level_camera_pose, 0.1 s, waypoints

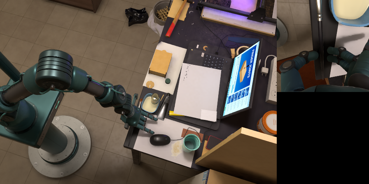R -21 1288 365, 20 98 -5, 94 -20 -26, 19, tips 0 -20 128, 35 101 131, 12 17 130, -12 17 130, -35 101 131. Camera 1296, 0 92 38, 100 0 0
R495822341520598495594480474019t500500500i500500500m500500500r500500500l500500500

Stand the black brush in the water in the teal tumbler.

R495823341520598494594479474019i500503497l500503497
